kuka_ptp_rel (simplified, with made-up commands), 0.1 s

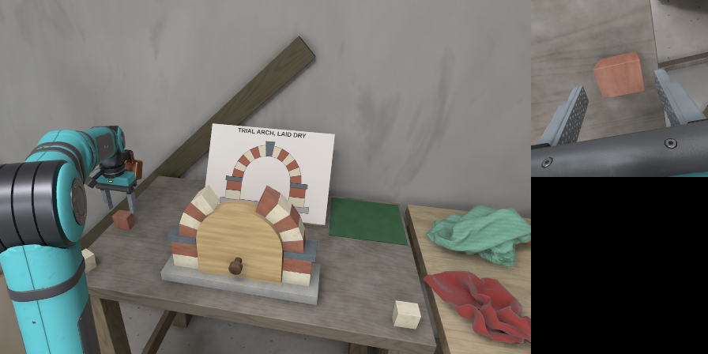R joints -10 7 101 0 72 25, 706 111 76, 0 0 -100, 27 96 0, 70. Base. Camera -253 -265 696, 88 -7 -48, -7 -100 2

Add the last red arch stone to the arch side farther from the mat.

PTP_REL {A1 0.04, A2 0.23, A3 0.59, A4 0.00, A5 -0.82, A6 -0.04}
